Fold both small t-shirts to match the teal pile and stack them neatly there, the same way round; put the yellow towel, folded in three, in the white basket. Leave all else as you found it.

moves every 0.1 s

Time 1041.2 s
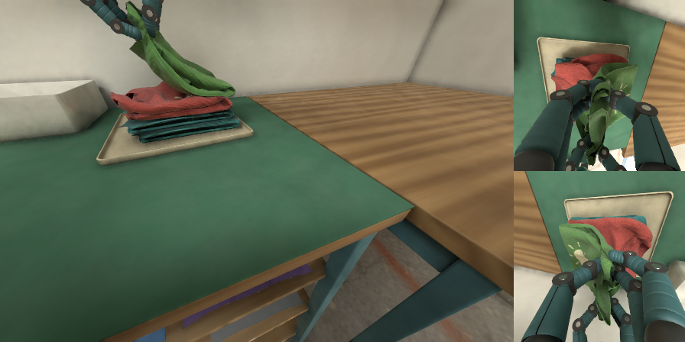C536 R458492334515595526412525460000t500500644i512520643m488512650e517439288 L446492358518596520587475541000t500511644i512497646m488496645e394453287 E500536

R492509496 L492510496500500501500
R493510496500500501500 L493510496
R494509497 L494509497
R495507498 L495508498500500501500
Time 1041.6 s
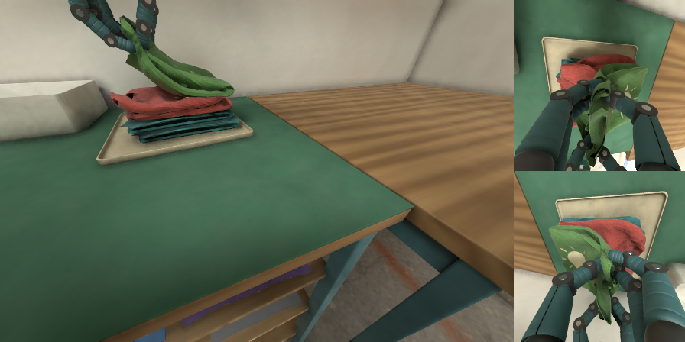C536 R455496333514595526412524460000t500500644i512520643m488512650e515440287 L444496357518596520588475541000t500511644i512497646m488496645e391455285 E500536

R496506498 L496506498
R497504498 L497504499
hold
L500501500
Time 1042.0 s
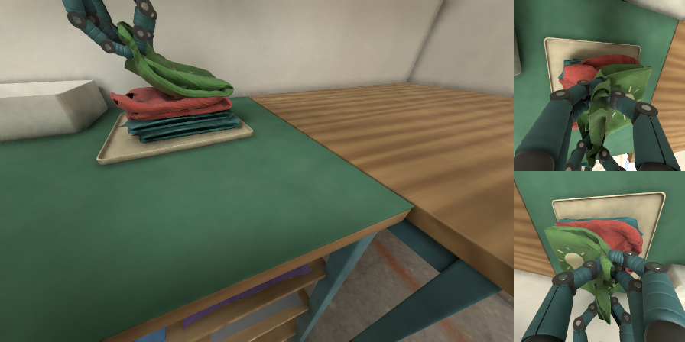C536 R454497332514595526412524460000t500500644i512520643m488512650e514442287 L442498357517596520588476541000t500511644i512497646m488496645e390455284 E500536

R500500500
hold
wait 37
R499502500 L499501499
R498503499 L498503499
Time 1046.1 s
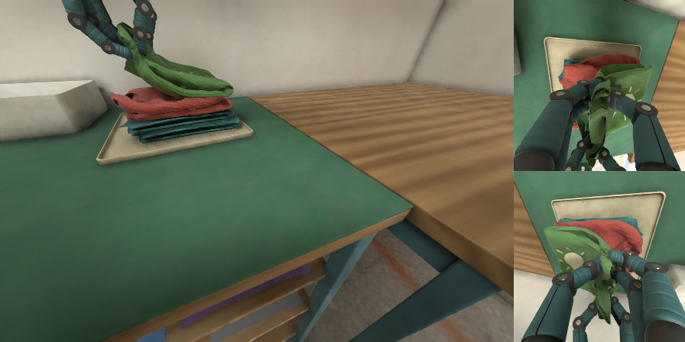C536 R454498332514595526412524460000t500500644i512520643m488512650e514442287 L442498356517596520588476541000t500511644i512497646m488496645e390456284 E500536

R498505498 L497505499
R497506498 L497506498
R496509498 L496508497
R496509498 L495509497499500500500
